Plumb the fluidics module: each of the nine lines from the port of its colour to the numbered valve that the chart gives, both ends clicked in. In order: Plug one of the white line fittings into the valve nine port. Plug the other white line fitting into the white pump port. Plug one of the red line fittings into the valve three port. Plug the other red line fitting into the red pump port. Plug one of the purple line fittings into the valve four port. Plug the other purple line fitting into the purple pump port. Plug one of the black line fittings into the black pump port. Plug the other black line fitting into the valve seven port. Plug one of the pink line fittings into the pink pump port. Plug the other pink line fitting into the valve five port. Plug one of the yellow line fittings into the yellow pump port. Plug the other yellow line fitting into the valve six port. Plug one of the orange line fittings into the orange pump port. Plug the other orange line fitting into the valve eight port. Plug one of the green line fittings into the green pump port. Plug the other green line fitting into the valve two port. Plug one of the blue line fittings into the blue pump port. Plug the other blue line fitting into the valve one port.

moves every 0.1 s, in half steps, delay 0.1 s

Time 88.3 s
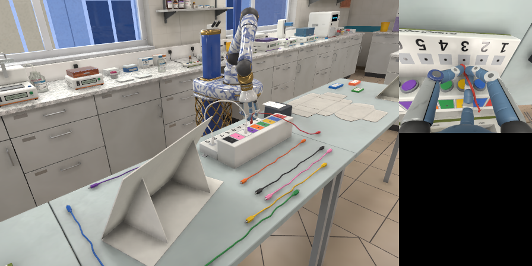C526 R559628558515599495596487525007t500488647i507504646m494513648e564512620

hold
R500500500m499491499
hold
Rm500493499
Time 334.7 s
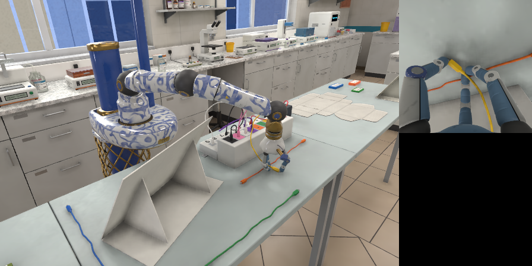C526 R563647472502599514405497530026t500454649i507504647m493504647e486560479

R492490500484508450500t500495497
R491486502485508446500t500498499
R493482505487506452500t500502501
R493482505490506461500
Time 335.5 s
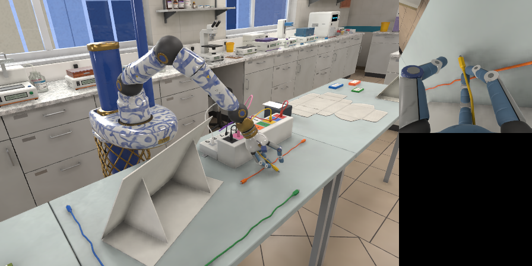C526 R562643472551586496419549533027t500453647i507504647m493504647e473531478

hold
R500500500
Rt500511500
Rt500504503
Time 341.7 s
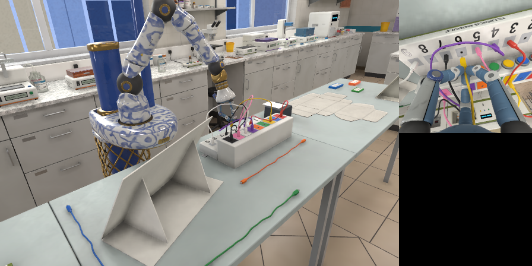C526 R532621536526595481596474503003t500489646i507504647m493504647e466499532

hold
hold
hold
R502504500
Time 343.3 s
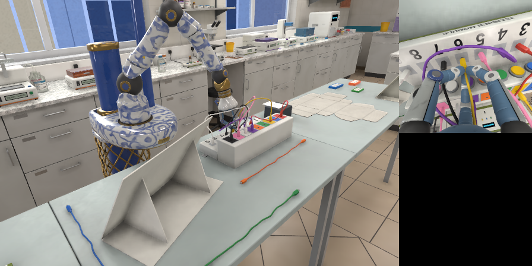C526 R534629534522597489597478502003t500490645i508505647m492505647e472504526

Rt500497503i499498500
Rt500494504i498497499m502498499
R500506500t500494504i496496498
Rt500495503i495495497m504497498
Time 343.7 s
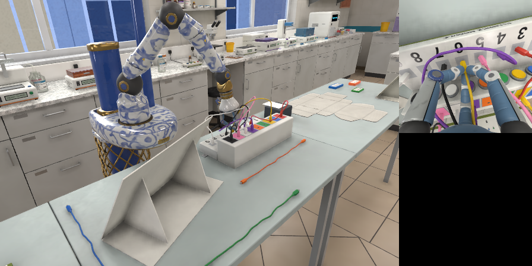C526 R534630535519598496598481501005t500488647i508505647m492505647e473505520

Ri494496497m505497498
Rt500501499i494497496m506498497
Rt500509496i498500499m502500499
R498500500t500517492i489495494m512495493
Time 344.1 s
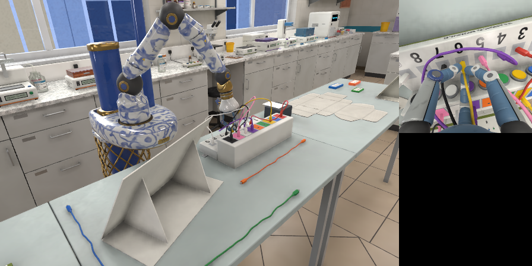C526 R534630535519598496598482501006t500483650i507502646m492503647e473506520

R496498499t500523488i480489486m521489485
Rt500525486i475485480m526485479
R498500500t500522487
hold
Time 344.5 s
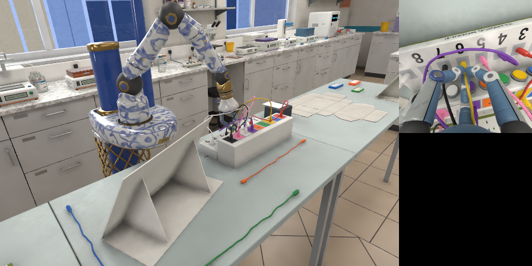C526 R533630534518598496598482501001t500490647i506504646m493504647e473505520

R500498500
hold
hold
R500500500
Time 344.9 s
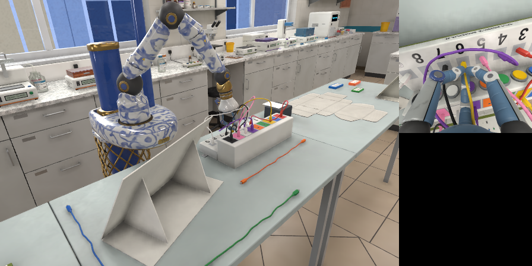C526 R533630535518598496598482501000t500491647i506504646m493504647e473505520

R500504500
R500510502
R500518502
R500524500
R502524500
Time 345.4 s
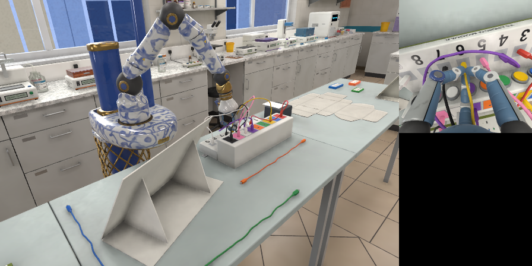C526 R533632535519598496598481502000t500491646i505504646m493505646e474506521

R500522498
R500522498
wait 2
R500506498
R500494498t500518490i478485482m524484482
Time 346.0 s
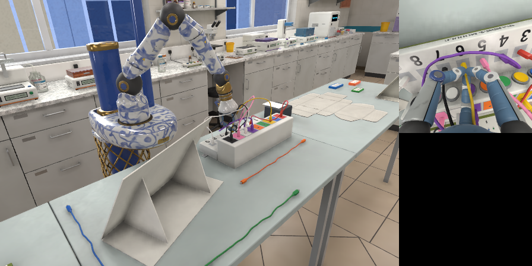C526 R533632535519598496598481502000t500492645i505505646m493506646e474506521

R500492498
R500494500t500518490i479486483m523485483
hold
Ri479487484m522486483
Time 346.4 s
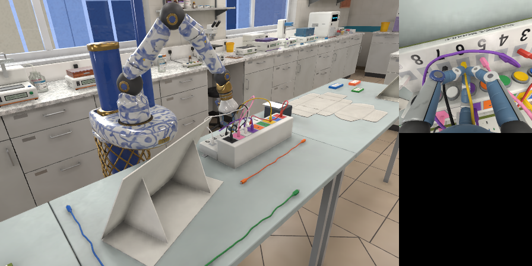C526 R533632535518598496598482501000t500491646i505504646m494505647e473506521

Rt500518489m521486483
Rt500507494i490493491m511492490
Rt500487499i510505499m490504498
Rt500474500i525514500m476513500
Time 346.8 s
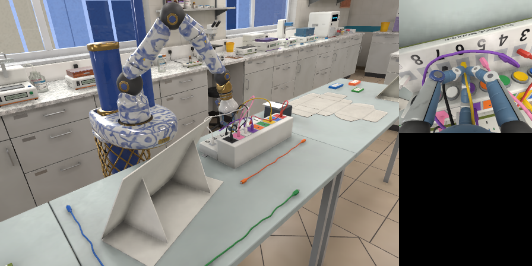C526 R533631535518598496598482501001t500490646i506504646m493505647e473506521

Rt500473501i528516501m473515501
Rt500483501i520512502m475514501
Rt500494500i508505500m483510499
Ri502501500m489506499
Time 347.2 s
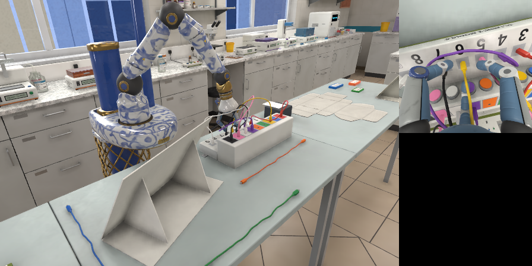C526 R533631535519598496598481501056t500463647i531518646m469518646e473505521

Rm495503499
Rm499501500
Rm502499500
R496500499m504498501
R490496500m505497501
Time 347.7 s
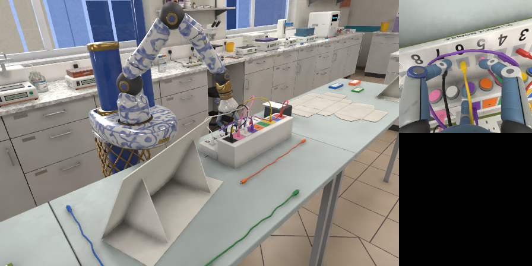C526 R533631535519598496598481501066t500462647i532519646m459523645e473506521

R480490500m506497501
R474480499m505497500
R474462499m504498500
R476442499m503498500
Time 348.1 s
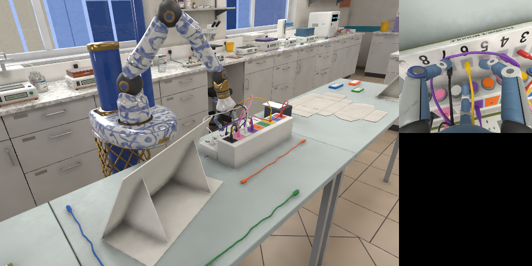C526 R529629535519598496598481501061t500462647i532519646m465520646e470503521

R482422498
R490406500
R496394501
R498388500m499500500
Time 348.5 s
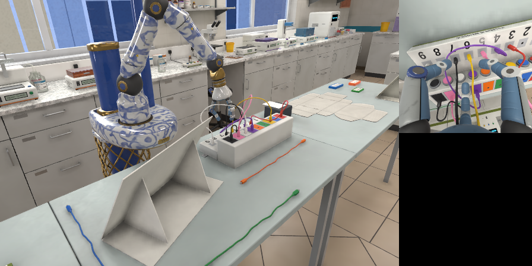C526 R526613535519598496598481501059t500462647i532519646m468518646e457495521

R500386500
R500388500
R500398500
R500414500
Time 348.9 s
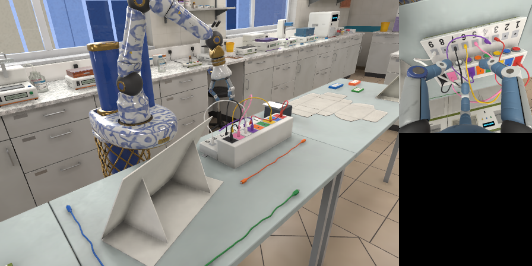C526 R525590535519598496598481501059t500462647i532519646m468518646e443489524

R502438500
R502460500
R502480498
hold
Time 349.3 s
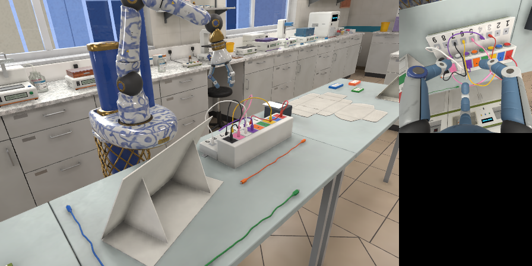C526 R525576535519598496598481501059t500462647i532519646m467518646e437488527

R500500500
hold
hold
B500503500
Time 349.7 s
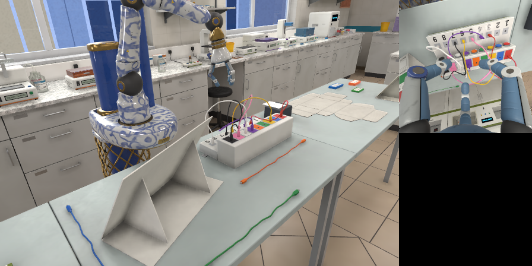C526 R525575535519598496598481501059t500462647i532519646m467518646e437488527

B500509500
B500517500
B500523500
B501529500
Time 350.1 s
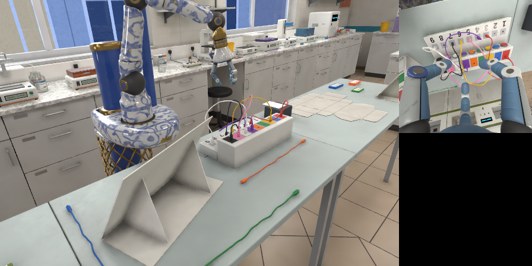C526 R529575538519598496598481501059t500462647i532519646m467518646e440488530

B501534500
B501539500
B500543500
B500546500
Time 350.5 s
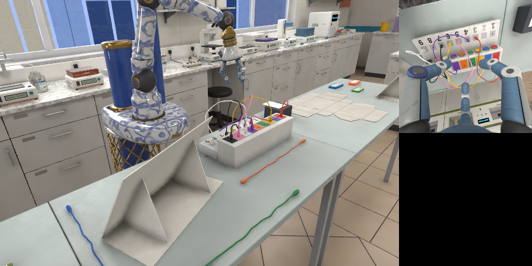C526 R541575547519598496598481501059t500462647i532519646m467518646e450488539

B501548500
B501549500
B501550499
B501549499
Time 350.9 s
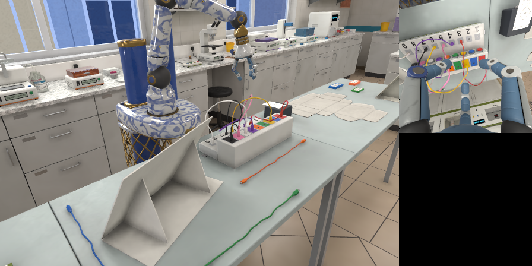C526 R556575560519598496598481501059t500462647i532519646m467518646e466488551

B501547500
B500544500
B500541500
B501536500
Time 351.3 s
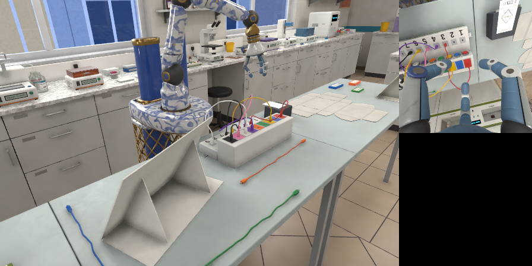C526 R571575573519598496598481501059t500462647i532519646m467518646e481488564

B501531500
B500525500
B500519500
B500513500
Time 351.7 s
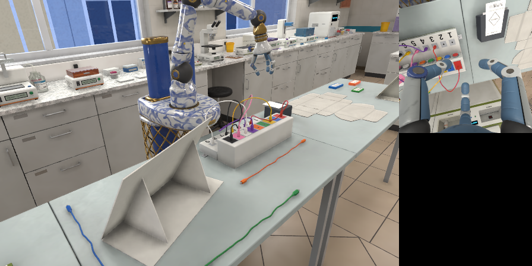C526 R581575581518598496598482501059t500462647i532519646m467518646e491488573

hold
hold
hold
hold
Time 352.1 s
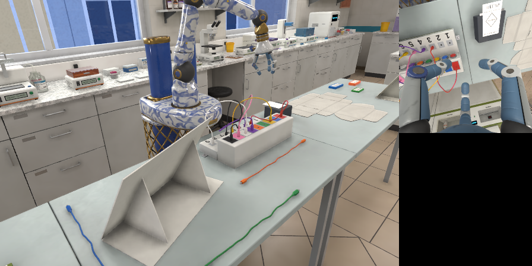C526 R582575582519598496598481501059t500462647i532519646m467518646e494488575

hold
R506500489502510500500
R513502476504520501500
R525504458508536502500
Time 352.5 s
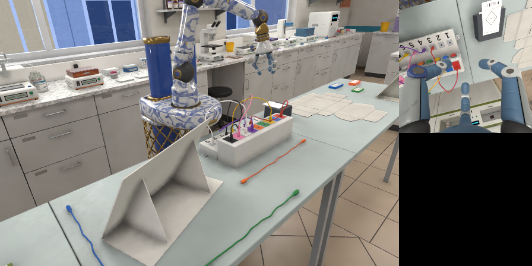C526 R583575581518598496598482496059t500462647i532519646m467518646e494488575

R532506443510552502500
R542508425512568502500
R550510416514578503500
R553510411513582505500
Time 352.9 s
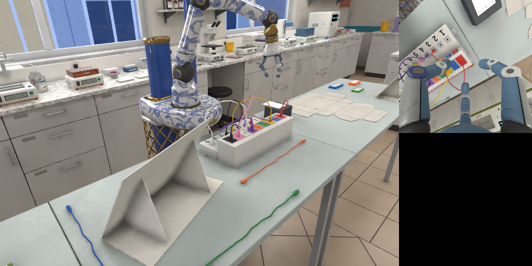C526 R590577568515599496588485456059t500462647i532519646m467518646e501490569

R551510410511582504500
R551512410509582504500
R551514412507582504500
R550520414507584504500
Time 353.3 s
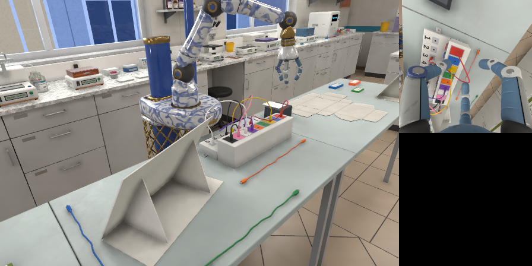C526 R601579549509600498547494412059t500462647i532519646m467518646e515497561

R547530420505582503500
R541546429505582503500
R535562440503582505500
R528578455503582505500
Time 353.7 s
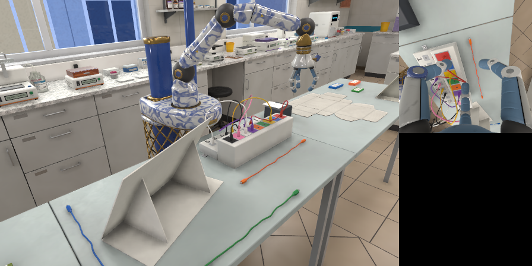C526 R610587532504600499489499401059t500462647i532519646m467518646e528508555

R521590468501582504500
R513602478500572502500
R509606486500558502500
R504598493500540502500
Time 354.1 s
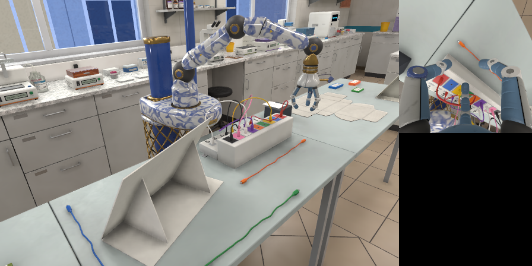C526 R613607526499600499438498421059t500462647i532519646m467518646e539520552

R503584496500526500500
R500562498
R500540500
R500518500500500500500
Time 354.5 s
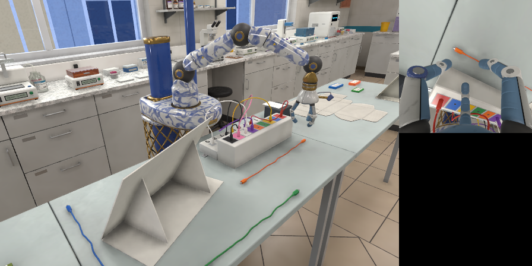C526 R614623525498600499426498432059t500462647i532519646m467518646e544528551

R500504500
hold
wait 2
Rt500495500i491495500m509495500
Ri493496502m507496502
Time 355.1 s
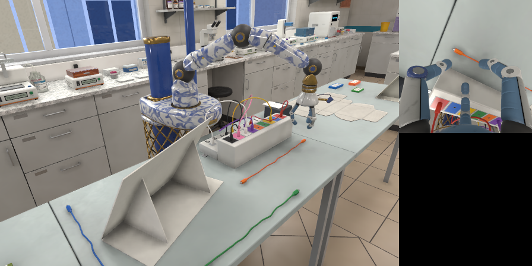C526 R614625525498600499426498432059t500462647i532518646m468518646e545529551

Ri493496502m507496502
Ri492496501m508496501
Ri490494499m510495499
Ri489494498m511494498
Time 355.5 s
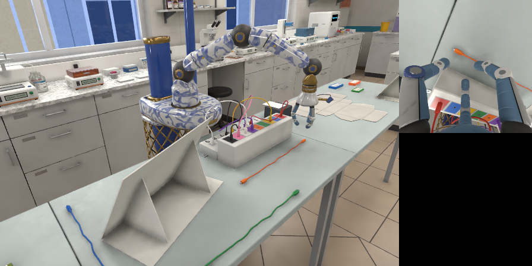C526 R614625525498600499426498432047t500457647i523513648m477513648e545529551

hold
hold
Rm502499500
hold
hold
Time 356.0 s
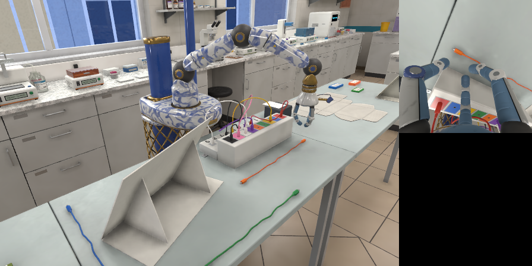C526 R614625525498600499426498432034t500457647i514508646m486508647e545529551

R500506500
R500514500
R500526500e504512493
R500536500e506516491
R498546500e508520491
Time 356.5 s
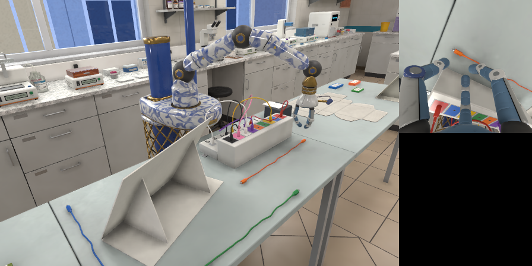C526 R614627525498600499426498432033t500457647i514508646m487508647e545530551

R500550500
R500548500
R500540500
R498528500
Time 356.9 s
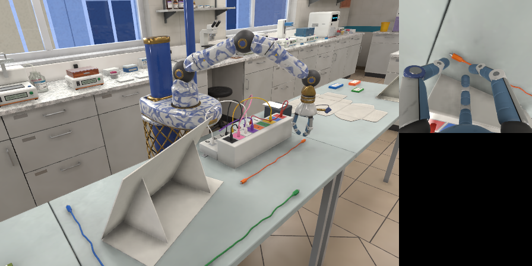C526 R614638525498600499426498432033t500457647i514508646m487508647e548535549

R500518500
R500510500
hold
hold
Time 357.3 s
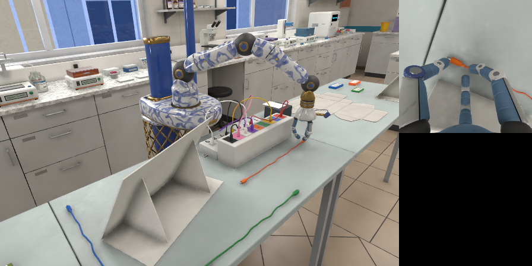C526 R614642525498600499426498432033t500457647i514508646m487508647e549538549

hold
R500498500
hold
R500498500
R500498500
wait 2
R498506500
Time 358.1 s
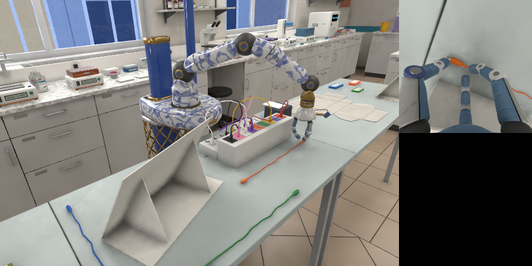C526 R614642525498600499426498432033t500457647i514508646m487508647e549537549

R498514502
R498518502
R500518502
R500516500
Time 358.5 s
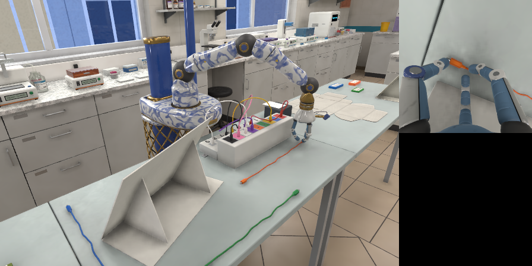C526 R613645525498600499426498432033t500457647i514508646m487508647e549539549

R500514500
R498510500
R498508500
hold
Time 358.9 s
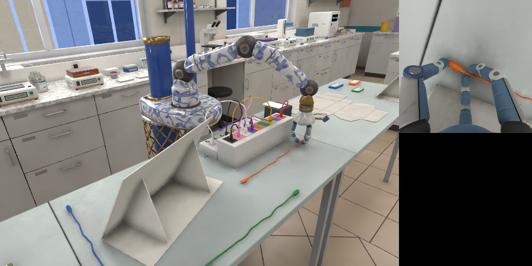C526 R613647525498600499426498432034t500456646i514508646m487508647e550540549

Rt500502500
Rt500503500
Rt500504501
Rt500505501
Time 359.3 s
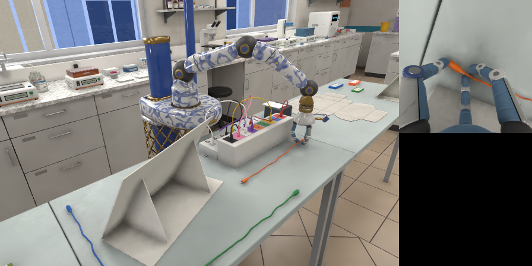C526 R614647525499600499426499432034t500456646i514508646m487508647e550540548

Rt500506500i493496500m506496500
hold
Rt500501499
R500500500t500497499
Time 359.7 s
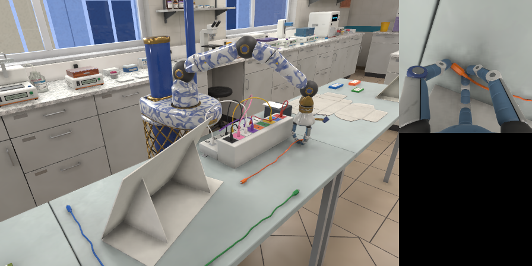C526 R613648525498600499426498432023t500461647i508505647m491505647e550541548

Rt500492499
Rt500492500
Rt500497501
Rt500501501
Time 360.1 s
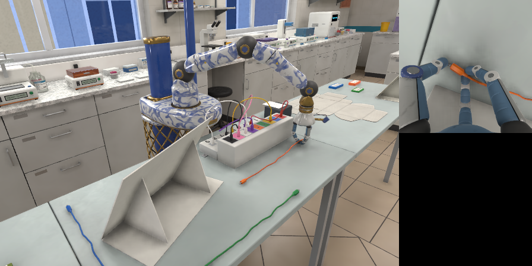C526 R613648525498600499426498432026t500454646i507504647m492504647e550541548

Rt500503501
Rt500502500
hold
Rm502500499
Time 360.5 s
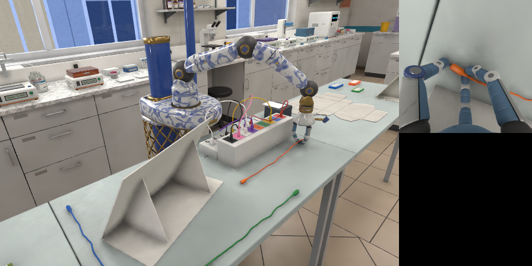C526 R613648525498600499426498432025t500456647i507504647m492504647e550541549

Rm503500499
R500500500500498498500
R496498497513498484500m503499499
R495496495531500470500m502499499
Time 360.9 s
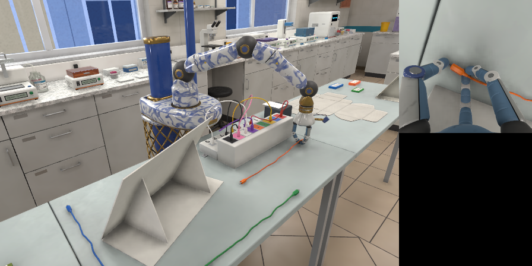C526 R614648525500600500427500432024t500456647i507504647m494504647e550541548

R490494490542500455500m500499500
R490494490547500450500m499500500
R490492490549500449500
R492490488547500450500e393566366
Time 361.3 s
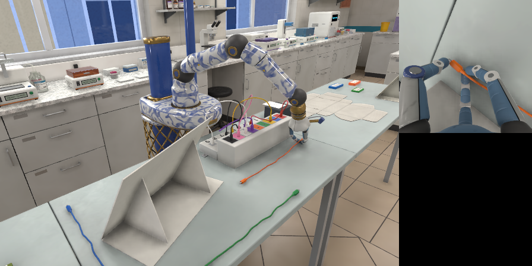C526 R613647525530591528433541438024t500456647i507504647m494504646e537537529

R494488489539502457500
R496486491531502468500
R496492497518500481500
R498498500508500491500
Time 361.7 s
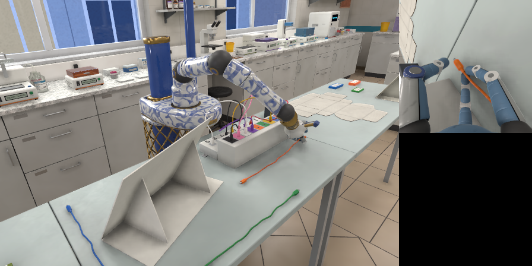C526 R612644524552570548448571453024t500456647i507504647m493504646e518549508

R500500502
hold
Rt500506500
Rt500505503
